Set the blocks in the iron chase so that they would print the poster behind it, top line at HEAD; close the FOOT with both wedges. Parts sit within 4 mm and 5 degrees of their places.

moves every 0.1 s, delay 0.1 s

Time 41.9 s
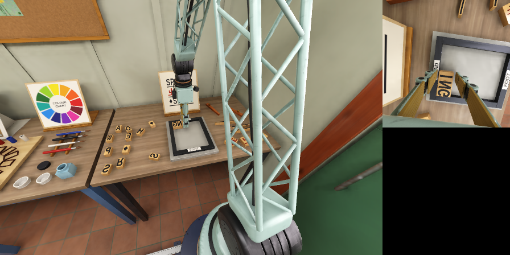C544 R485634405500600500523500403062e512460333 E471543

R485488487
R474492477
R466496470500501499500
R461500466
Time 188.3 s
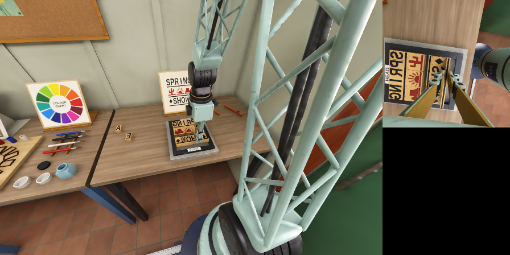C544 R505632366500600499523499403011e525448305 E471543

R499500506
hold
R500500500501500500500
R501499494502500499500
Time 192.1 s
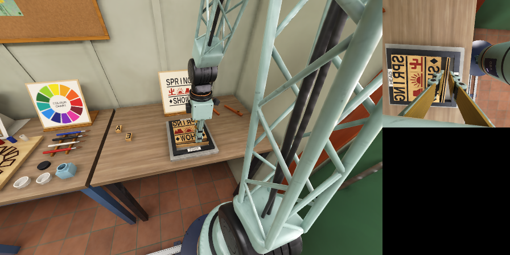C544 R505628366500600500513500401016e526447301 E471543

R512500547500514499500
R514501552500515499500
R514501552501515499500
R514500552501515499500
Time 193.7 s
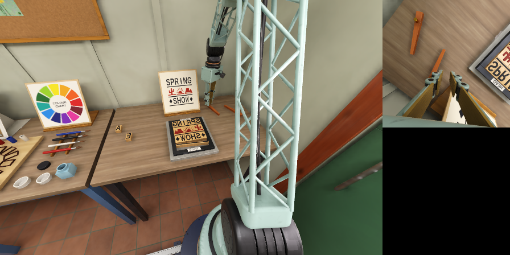C544 R527628453499600498430498429025e532473360 E471543

R507506528502515499500
R504510517503511499500
R502511507503507500500
R500510502
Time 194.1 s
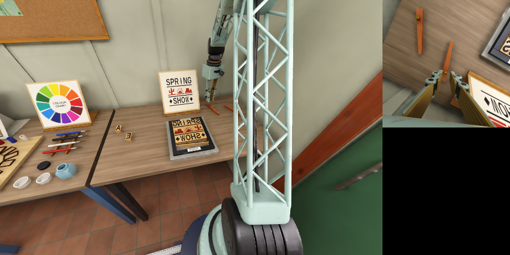C544 R530630466500600498416499445025e533480369 E471543

R500507500
R499503499501500499500
R500501500
hold
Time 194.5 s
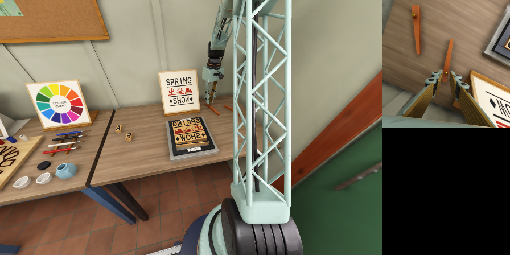C544 R530634466500600500415500448025e533481370 E471543

hold
R501503500
R501507500
R501511500
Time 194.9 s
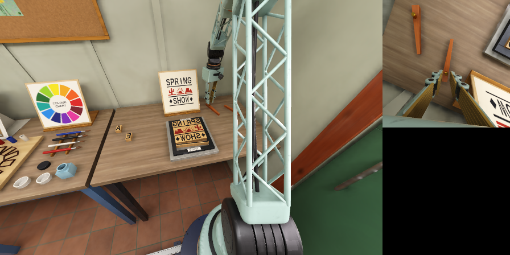C544 R530634466500600500415500448025e533481370 E471543

R500511499
R500507499
hold
R500500500
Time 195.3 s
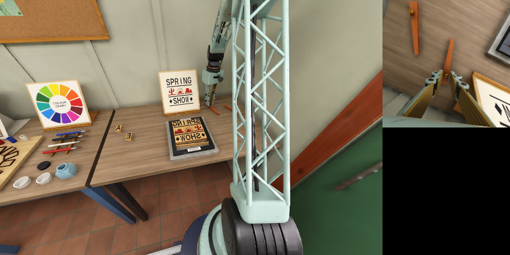C544 R530638466500600500415500448025e533482372 E471543

hold
R500501500500500500475
R500500500
hold
hold
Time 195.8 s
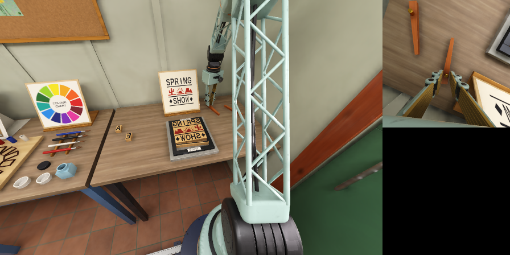C544 R530638466500600500415500448021e533482372 E471543

hold
hold
hold
hold
R500490500
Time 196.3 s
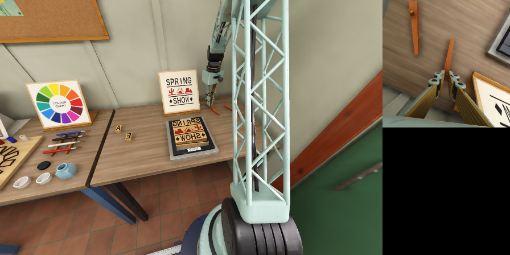C544 R530638466500600500415500448011e533482372 E471543

R500479499500499500500
R497467493500496500500
R494463485499492500500
R488468470499488500500
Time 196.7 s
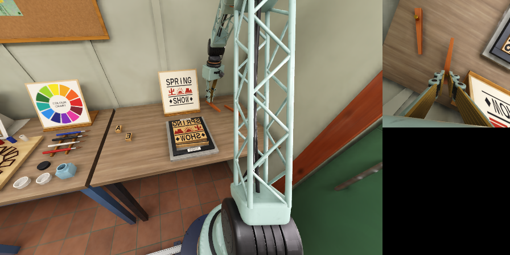C544 R529628464500600501417501444011e533478367 E471543

R482480458499486500500
R479490450499485500500
R478496448498485500500
R478500448497485501500
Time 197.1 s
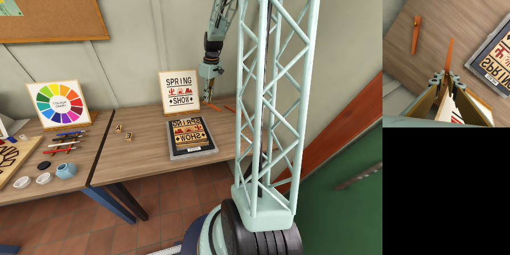C544 R522620445501600502431502428011e530467351 E471543

R478500448497485501500
R479500447498485500500
R479499448498485500500
R479500448497486501500
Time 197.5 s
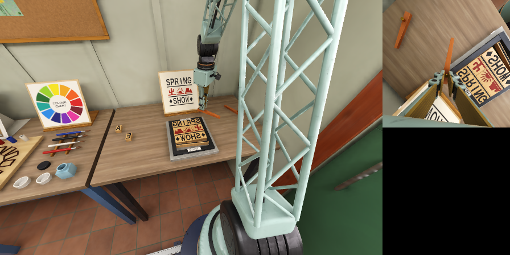C544 R513620422501600503449503414011e527458335 E471543

R478500448497486501500
R478500448497485501500
R478500448497485501500
R479500448497485501500
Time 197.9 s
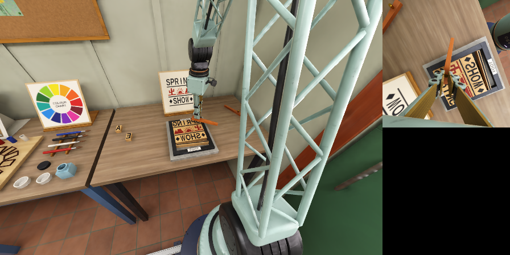C544 R504620400501600502469502405011e524452319 E471543

R479500447497485501500
R479500447498485501500
R478500449498485501500
R480500452497485501500
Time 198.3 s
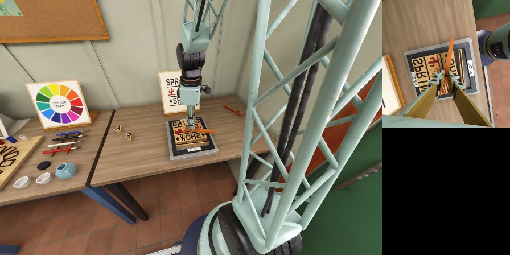C544 R495620377501600503492503400011e523448303 E471543

R482501457497485501500
R486503466497485502500
R489506474497486502500
R494509484497489501500
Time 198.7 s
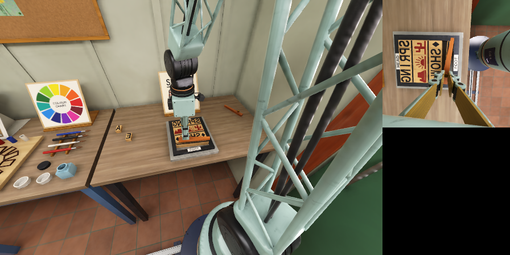C544 R488621360501600503515502401011e523445292 E471543

R496511493498493501500
R499510499
R500508500
R500504500500500500500
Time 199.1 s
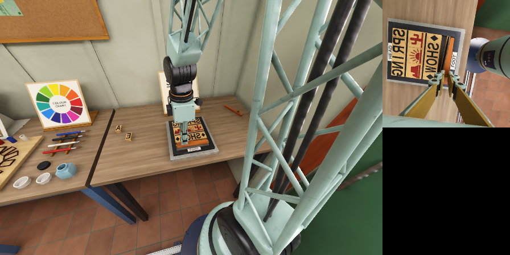C544 R487625356500600500523500403011e521446294 E471543

hold
hold
hold
R500505500
